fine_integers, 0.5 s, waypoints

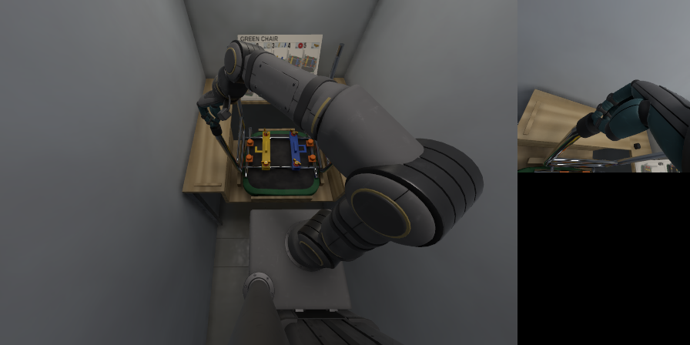R 361 286 462, -2 3 -100, 46 89 1, 0, tips 13 37 102, 19 42 103, 4 42 103. Base. Head 0 62. Camera 1 158 835, 47 0 -88, 0 -100 0
36147,28563,46183,-7375,-30238,-305,0,1270,3691,10151,1890,4224,10326,445,4179,10253,0,0,0,-17,10819

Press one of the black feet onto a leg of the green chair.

37005,28110,47491,-7306,-30173,53,0,1431,4391,9867,1847,3990,10269,441,4031,10201,-11,-4,1,-20,10819
